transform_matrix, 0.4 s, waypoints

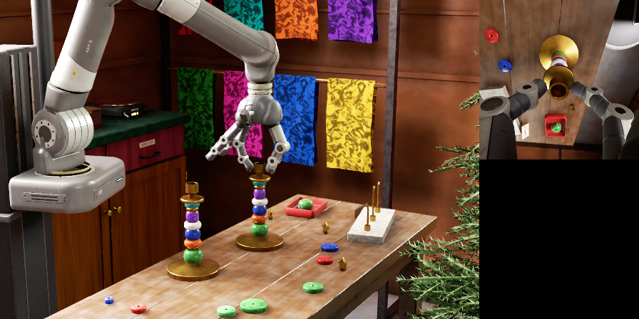R 536 111 212, 0 0 -100, -97 24 0, 35, tips 0 -30 176, 30 125 157, 0 28 178, -30 124 157. Camera 934 -1740 669, -23 95 -23, 97 24 0
matrix: -0.242 -0.970 0.000 0.536 -0.970 0.242 0.004 0.111 -0.004 0.001 -1.000 0.212; gripper: 0.035; thumb: 0.000 -0.030 0.176; index: 0.030 0.125 0.157; middle: 0.000 0.028 0.178; ring: -0.030 0.124 0.157

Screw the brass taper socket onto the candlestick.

matrix: -0.247 -0.969 0.000 0.536 -0.969 0.247 0.004 0.111 -0.004 0.001 -1.000 0.212; gripper: 0.011; thumb: 0.000 -0.024 0.175; middle: 0.000 0.020 0.178
